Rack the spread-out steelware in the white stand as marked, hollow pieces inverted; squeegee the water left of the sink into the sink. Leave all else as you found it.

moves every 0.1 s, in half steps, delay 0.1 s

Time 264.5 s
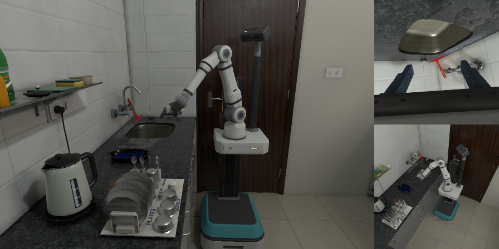C516 R472594631459560569412494452086e559496619

R480480628494516491500
R479480626492514494500
R484478627492514494500
R485480623492514494500
R487482608494514493500
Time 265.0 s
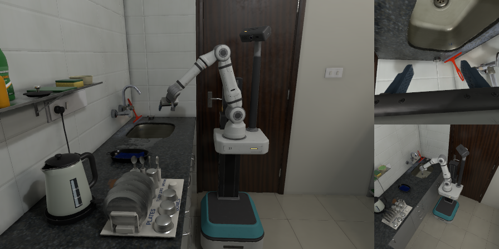C516 R467589665473567569406498465086e558496628

R490486587497512495500
R494488559497508497500
R496492534498504499500
R497496515
hold
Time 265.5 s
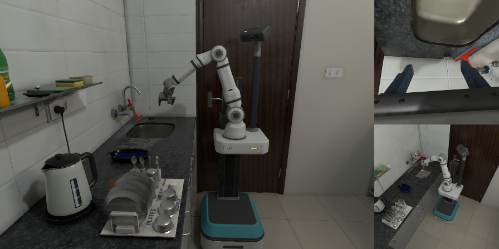C516 R465586682481571568404500473086e556497632

hold
hold
hold
hold
B494500500
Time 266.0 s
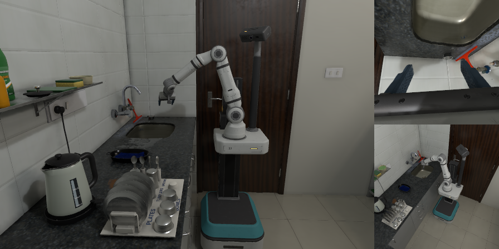C516 R465586682480571568404500472086e556497632

B483500499
B472500498
B465500497
B459500496
B457500495
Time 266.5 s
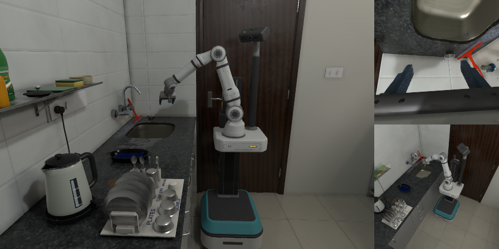C516 R466586695480571568404500472086e557497648

B459501494
B465501493
B474501495
B485501498
hold
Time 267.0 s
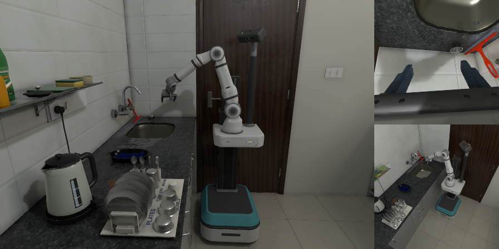C516 R468586715481571568404500474086e557497664

hold
hold
hold
hold
hold
